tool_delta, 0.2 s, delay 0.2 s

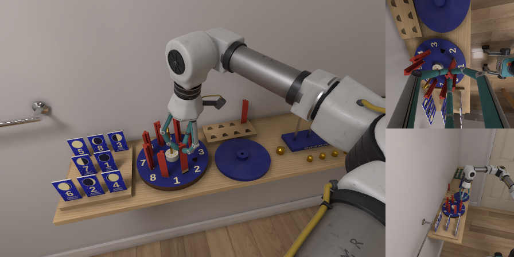R -60 459 475, -15 98 15, -43 7 -90, 9, tips 0 -10 199, 8 5 199, -11 6 199. Base. Camera 592, -4 64 77, 100 7 0

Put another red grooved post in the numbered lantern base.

R501498501499500497509t500521492i478485489m525481487 B500500500
